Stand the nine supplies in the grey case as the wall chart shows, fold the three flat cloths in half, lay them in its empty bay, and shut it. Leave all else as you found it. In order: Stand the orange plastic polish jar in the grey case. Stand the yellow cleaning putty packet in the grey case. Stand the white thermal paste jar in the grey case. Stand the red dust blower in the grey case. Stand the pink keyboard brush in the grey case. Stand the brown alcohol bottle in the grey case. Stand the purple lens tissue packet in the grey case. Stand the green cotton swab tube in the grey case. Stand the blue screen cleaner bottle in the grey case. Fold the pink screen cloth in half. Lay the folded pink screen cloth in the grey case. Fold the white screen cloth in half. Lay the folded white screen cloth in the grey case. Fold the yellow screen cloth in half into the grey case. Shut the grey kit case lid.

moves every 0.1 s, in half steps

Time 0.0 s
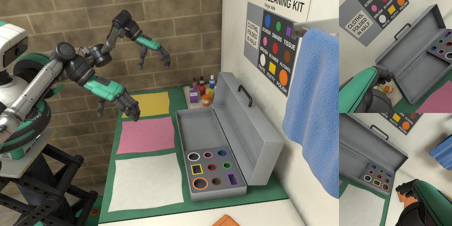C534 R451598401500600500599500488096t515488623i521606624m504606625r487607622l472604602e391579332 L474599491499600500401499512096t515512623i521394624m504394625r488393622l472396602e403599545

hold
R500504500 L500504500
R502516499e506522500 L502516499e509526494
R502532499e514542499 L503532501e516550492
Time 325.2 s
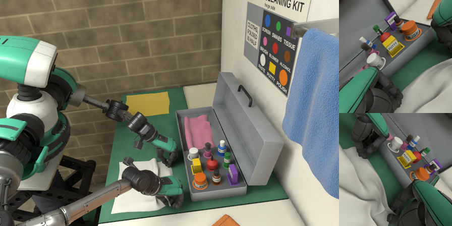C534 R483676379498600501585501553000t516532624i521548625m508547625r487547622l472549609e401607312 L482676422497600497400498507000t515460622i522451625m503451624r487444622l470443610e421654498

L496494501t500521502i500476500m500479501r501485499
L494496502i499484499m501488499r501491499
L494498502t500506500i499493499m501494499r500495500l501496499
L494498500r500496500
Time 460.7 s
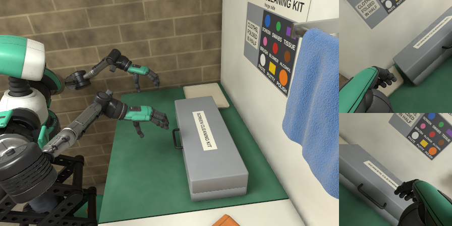C534 R472635428530595506594469517083t515498624i521595626m504596625r488597622l472596607e416587337 L461637516523597494404524512083t515503625i521404626m504404625r488404622l472403606e361636560

R500500500
hold
hold
hold
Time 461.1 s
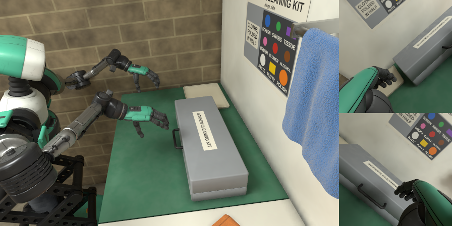C534 R472635428530595506594469517083t515498624i521595626m504596625r488597622l472596607e416587337 L461637516523597494404524512083t515503625i521404626m504404625r488404622l472403606e361636560

done
